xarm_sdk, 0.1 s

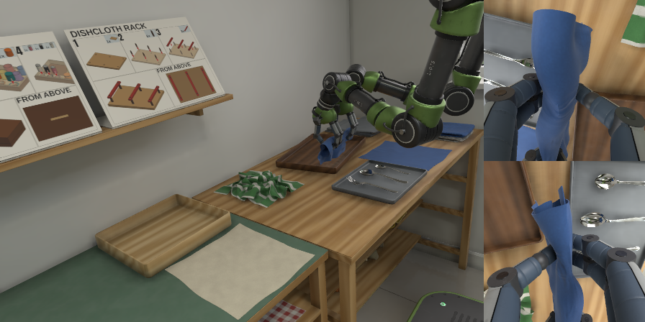R 525 -69 159, -14 -1 -99, -99 -6 14, 5, tips 0 -13 145, 12 9 146, -12 10 147. L 529 55 158, -15 -1 -99, 99 6 -15, 16, tips 0 16 145, 12 -15 147, -12 -18 147. Base. Camera -148 1245 635, 65 -68 -35, -75 -65 -12
right.set_servo_cartesian([524.6, -69.4, 159.2, 172.0, -0.2, -86.2])
right.set_gripper_position(35)
right.move_thumb(0.0, -12.8, 145.1)
right.move_index(11.5, 9.1, 146.4)
right.move_middle(-11.5, 9.9, 146.5)
left.set_servo_cartesian([528.6, 55.1, 158.4, -171.6, 0.2, 93.5])
left.set_gripper_position(105)
left.move_thumb(0.0, 16.1, 145.1)
left.move_index(11.5, -15.2, 146.5)
left.move_middle(-11.5, -17.9, 146.9)
base.move(0.0, 0.0, 0.0)

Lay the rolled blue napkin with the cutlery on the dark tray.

right.set_servo_cartesian([524.7, -69.5, 159.1, 172.0, -0.2, -86.2])
right.set_gripper_position(0)
right.move_thumb(0.0, 0.4, 139.3)
right.move_index(11.5, -0.7, 142.7)
right.move_middle(-11.5, -1.1, 141.8)
left.set_servo_cartesian([528.7, 55.2, 158.6, -171.5, 0.3, 93.5])
left.set_gripper_position(5)
left.move_thumb(0.0, 2.8, 140.3)
left.move_index(11.5, -4.7, 143.4)
left.move_middle(-11.5, -6.1, 142.9)
base.move(1.6, -8.4, 0.1)
